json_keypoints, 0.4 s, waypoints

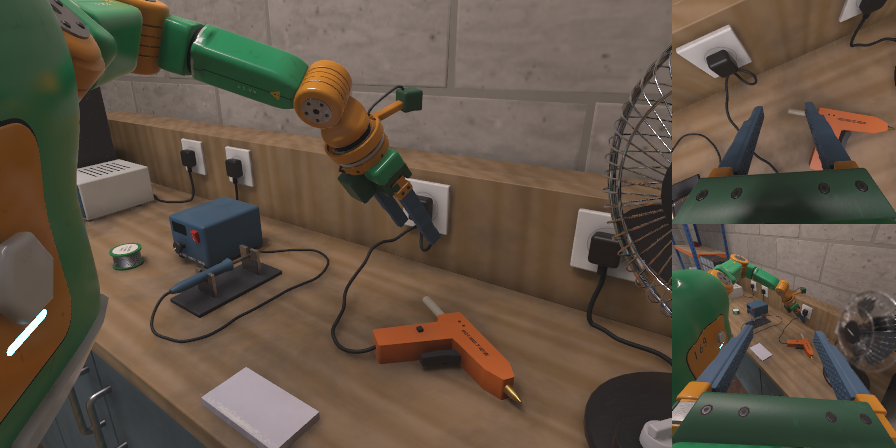R 279 -65 404, -2 98 -20, 100 2 -3, 80. L 374 456 137, 51 30 -81, 45 -89 -5, 54. Camera 233 -115 381, 6 92 -38, 100 -8 -5
{"right": {"points": [281.8, -182.4, 428.5, 228.9, -65.9, 405.3, 328.8, -64.0, 402.6]}, "left": {"points": [313.6, 420.5, 234.5, 391.1, 423.5, 135.7, 357.7, 489.5, 139.3]}}

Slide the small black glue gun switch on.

{"right": {"points": [281.0, -182.8, 428.6, 228.2, -66.2, 405.4, 328.2, -64.4, 402.9]}, "left": {"points": [317.1, 365.6, 195.5, 375.8, 337.7, 88.0, 361.4, 410.3, 86.8]}}
